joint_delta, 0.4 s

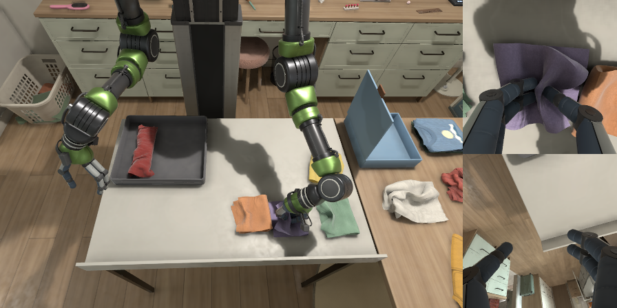R joints 11 -11 112 -36 -80 -80, 464 -351 161, 42 0 -91, 20 98 9, 77, tips 0 -48 145, 12 46 146, -12 46 146. L joints 16 16 58 40 -88 68, 524 268 19, 0 -3 -100, 0 -100 3, 8, tips 0 13 145, 12 -12 146, -12 -12 146. Torso joints 777. Base. Camera 828 35 868, -55 5 -83, 4 100 3

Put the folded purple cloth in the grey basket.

R500500500500499500501t500500500i500500500m500500500 L499502494501504498512t500512501i500500500m500499500 B500500500
